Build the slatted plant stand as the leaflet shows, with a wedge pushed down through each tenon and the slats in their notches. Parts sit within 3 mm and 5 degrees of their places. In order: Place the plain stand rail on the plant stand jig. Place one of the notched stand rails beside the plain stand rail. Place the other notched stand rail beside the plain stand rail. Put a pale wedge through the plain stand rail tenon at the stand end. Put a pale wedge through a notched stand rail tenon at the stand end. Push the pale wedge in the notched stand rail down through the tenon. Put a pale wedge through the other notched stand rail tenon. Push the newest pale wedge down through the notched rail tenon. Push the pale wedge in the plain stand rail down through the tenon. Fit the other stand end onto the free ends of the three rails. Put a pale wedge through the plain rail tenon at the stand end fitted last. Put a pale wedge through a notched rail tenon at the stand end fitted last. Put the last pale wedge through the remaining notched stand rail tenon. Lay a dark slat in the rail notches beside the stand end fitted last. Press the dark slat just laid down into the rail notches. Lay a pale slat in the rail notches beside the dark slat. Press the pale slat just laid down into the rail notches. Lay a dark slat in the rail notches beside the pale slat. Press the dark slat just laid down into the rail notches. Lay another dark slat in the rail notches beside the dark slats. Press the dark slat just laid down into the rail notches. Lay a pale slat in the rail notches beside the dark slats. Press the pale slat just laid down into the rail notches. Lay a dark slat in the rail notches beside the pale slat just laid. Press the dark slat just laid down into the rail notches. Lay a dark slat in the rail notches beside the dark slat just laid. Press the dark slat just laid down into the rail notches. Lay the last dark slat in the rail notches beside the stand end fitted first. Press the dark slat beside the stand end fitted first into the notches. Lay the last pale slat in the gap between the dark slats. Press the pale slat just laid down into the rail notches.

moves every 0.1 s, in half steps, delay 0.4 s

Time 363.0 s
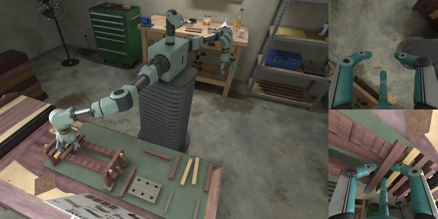C542 R379700397486599508407484534037t500473647i522514646m477514646e453632416 L620670554519597482437498422059t500537646i533481647m467481647e626625631

R524468540472498497500t500498500m498501500
R534476564458496494500
R540482583447496492500
R543486590442496492500
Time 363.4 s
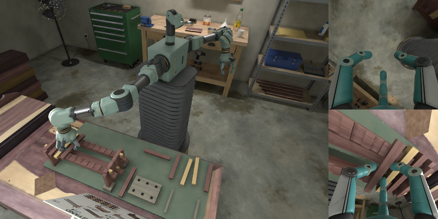C542 R380697397486599507407484534039t500472647i524514647m476514647e454631416 L620670554519597482437498422059t500537646i533481647m467481647e626625631

R540490587442496492500
R531504567455496496500
R519518544470498496500
R509526520484498498500
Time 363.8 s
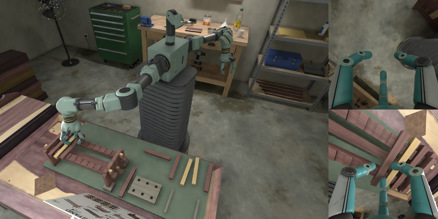C542 R386693406490598483406496534042t500471647i525515647m475514647e461625414 L621670554519597482437498422059t500537646i533481647m467481647e626625631

R502526504
R497516493
R494508487
R494500485
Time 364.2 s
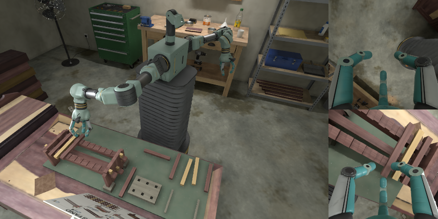C542 R391694416493591459406507532042t500471647i525515647m475514647e457623415 L620670554519597482437498422059t500537646i533481647m467481647e626625631

R493498488
R494496492
R496496495
hold
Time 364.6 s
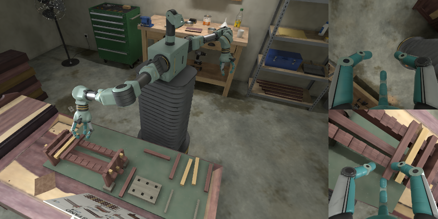C542 R390697414493590457405508532042t500471647i525515647m475514647e456624415 L620670554519597482437498422059t500537646i533481647m467481647e626625631

Rm503501500
hold
Rm504501500
Rm505501500
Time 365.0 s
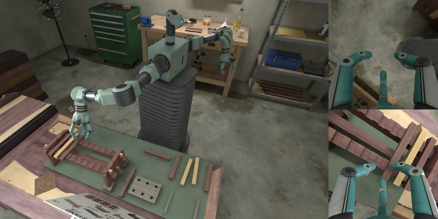C542 R390697413493590458406508532043t500471647i525515647m472514647e456624415 L620670554519597482437498422059t500537646i533481647m467481647e626625631

Rm506501499
hold
Rm506501499
Rm507501499
R500496504t500499500i501500500
R504492514
R511484519m507501498
R518474516501494502500
R536470508503486503500m500500499
R564476501508474503500m496499501
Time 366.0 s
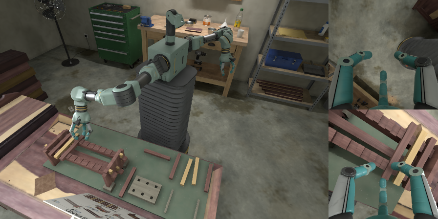C542 R390697413493590458406508532043t500470647i526515647m475515647e457624415 L620670554519597482437498422059t500537646i533481647m467481647e626625631

R595484494511460506500e583484480
R626490489515446509500m497500501e610488477
R645494488516438513500
R656494487518434512500m499500500
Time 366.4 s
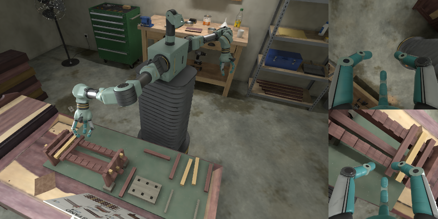C542 R395693415494591459404506526041t500470647i526515647m478515646e461621414 L620670554519597482437498422059t500537646i533481647m467481647e626625631

R660496488518432512500
R660496488520430511500
R660498488520430511500e676522515
R660504488520432511500e680532529
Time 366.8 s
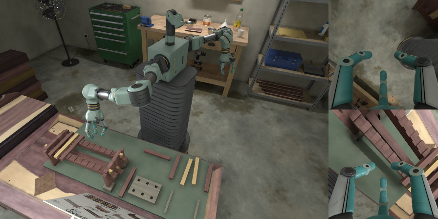C542 R417692413500594466400498494043t500470647i526515647m475515647e481620411 L620670554519597482437498422059t500537646i533481647m467481647e626625631

R660516488518432512500
R658534488517432510500
R654554488517434510500
R648572489517438510500
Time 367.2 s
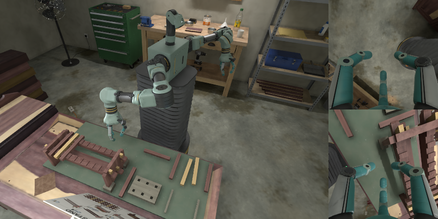C542 R444692411505597478411494456043t500470647i526515647m475515647e509622413 L620670554519597482437498422059t500537646i533481647m467481647e626625631

R639586488517442510500
R628592489515446509500e613588586
R612590491512452508500e591580580
R586580493509462505500e565570566
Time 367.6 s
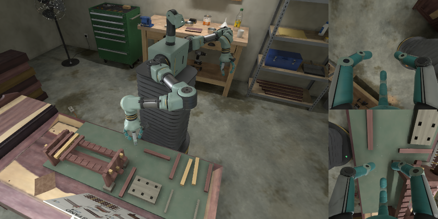C542 R470700409504599490434495425043t500470647i526515647m475515647e536631423 L621670554519597482437498422059t500537646i533481647m467481647e626625631

R558564497506474504500
R530546498
R513530499
hold
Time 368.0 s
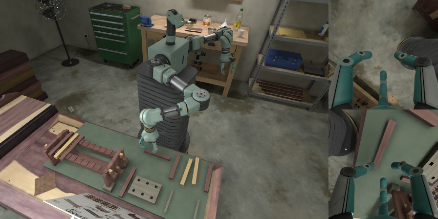C542 R490715407500600499458499409043t500470647i526515647m475515647e552644436 L621670554519597482437498422059t500537646i533481647m467481647e626625631

hold
hold
hold
R496512502499498498500
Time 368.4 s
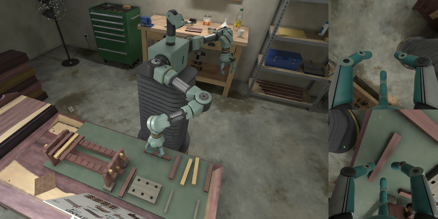C542 R494722407499600500463500407043t500470647i526515647m475515647e554649439 L621670554519597482437498422059t500537646i533481647m467481647e626625631

R496528502
R496540502
R498540501500498500500
R498534501
R498524501
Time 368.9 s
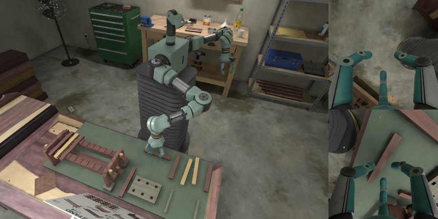C542 R494724407500600500464500407043t500470647i526515647m475515647e554651439 L621670554519597482437498422059t500537646i533481647m467481647e626625631

R499514503
hold
hold
Rt500505500i496498500m503498500
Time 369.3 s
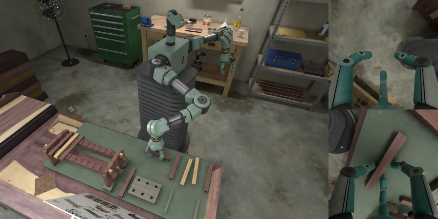C542 R494730407500600500465500406043t500470647i526515647m475515647e553655439 L621670554519597482437498422059t500537646i533481647m467481647e626625631

Rt500513500i489494500m510494500
Rt500513500i489494500m510494500
Rt500502499i497499499m502499499
Rt500505497i495496497m504496497
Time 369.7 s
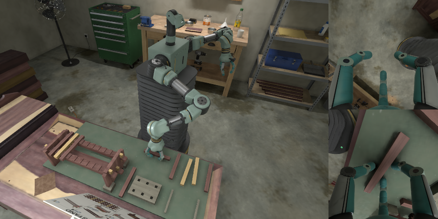C542 R494731407500600500465500406041t500471647i525514647m475514646e553656439 L621670554519597482437498422059t500537646i533481647m467481647e626625631

Rt500509495i492493494m508493495
Rt500511495i491492494m509493495
Ri491493495m509493495
hold
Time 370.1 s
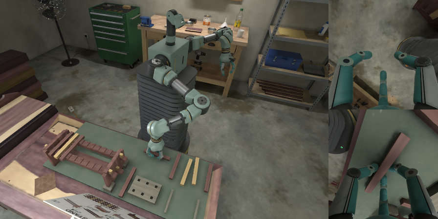C542 R494731407500600500465500406026t500478647i517511646m482511646e553656440 L621670554519597482437498422059t500537646i533481647m467481647e626625631

Rm505494498
Ri497494498m503494498
hold
hold
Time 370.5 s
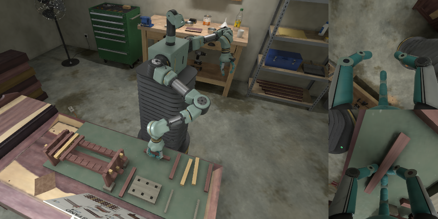C542 R494731407500600500465500406017t500479646i510510643m489510643e553656440 L621670554519597482437498422059t500537646i533481647m467481647e626625631

R498478501
R494456501500502500500
R475424498500510500500
R451402497500520500500
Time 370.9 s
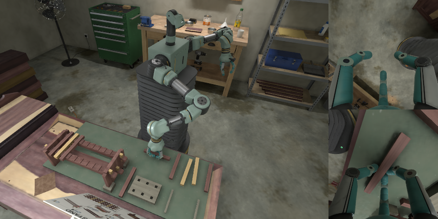C542 R494731407500600500465500406017t500479646i510510643m490510643e553656440 L621670554519597482437498422059t500537646i533481647m467481647e626625631

R423384492499532503500
R403374492499540503500
R389372489498546505500
R380376490498550505500i498493498
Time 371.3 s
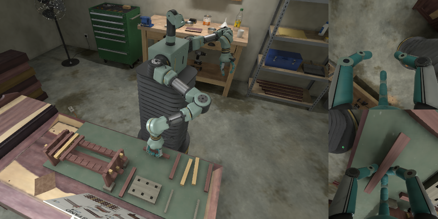C542 R491721407500600500461500408017t500479646i510510643m490510643e552649437 L621670554519597482437498422059t500537646i533481647m467481647e626625631

R373390489499554507500
R364406489499558507500
R355430486499562507500i496494498e384462443
R346450486497566508500e372476446
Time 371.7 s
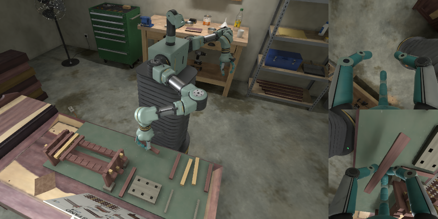C542 R474701405497600499440497420017t500479646i510510643m490510643e541635426 L620670554519597482437498422059t500537646i533481647m467481647e626625631

R337470485497568508500e366490451
R332486485497570508500
R331498486497572508500
R331504486497572508500
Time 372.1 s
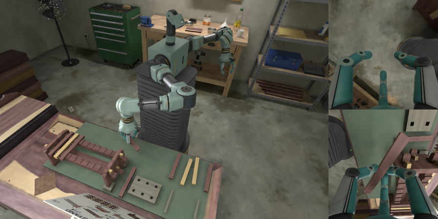C542 R451688403494600500416495445017t500479646i509510644m490510643e523626416 L621670554519597482437498422059t500537646i533481647m467481647e626625631

R331508486495572509500
R332512485495570509500
R344516487495566509500
R360518488497560508500
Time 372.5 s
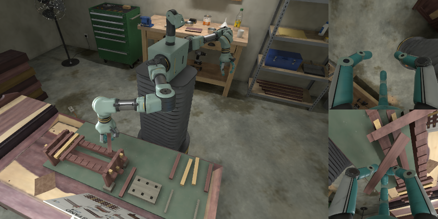C542 R423687400490599502402490483017t500479646i509510644m490510643e497626410 L620670554519597482437498422059t500537646i533481647m467481647e626625631

R397526492496544506500
R432534494498530505500
R468536496497514503500
R488530498
